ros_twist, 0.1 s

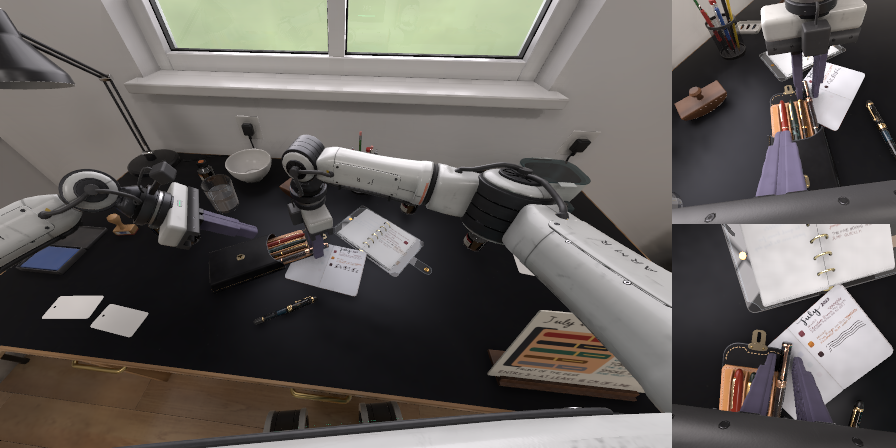R 486 22 18, 1 -1 -100, -95 -33 0, 23. L 497 172 83, 24 -67 -70, -95 -33 0, 0. Base. Camera 148 -5 483, 67 -4 -74, -7 -100 0

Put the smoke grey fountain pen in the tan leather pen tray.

right_twist: {linear: {x: 0.000, y: 0.000, z: 0.000}, angular: {x: 0.00, y: 0.00, z: 0.00}}
right_gripper: {position: 0.028}
left_twist: {linear: {x: 0.000, y: 0.000, z: 0.000}, angular: {x: 0.00, y: 0.00, z: 0.00}}
left_gripper: {position: 0.000}
cmd_vel: {linear: {x: 0.000, y: 0.000}, angular: {z: 0.00}}
